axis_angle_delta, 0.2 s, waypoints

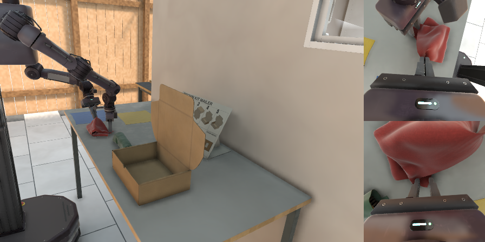R 492 -31 817, 0 0 -100, 25 97 0, 24. L 420 71 878, 14 -51 -85, -96 -26 0, 2. Base. Camera 137 -1573 1461, 46 82 -34, 88 -47 6

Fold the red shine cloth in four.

right position: 0.1 0.2 -0.1
left position: 0.0 0.0 0.0; gripper: 0.0
base: 0.0 0.0 0.0
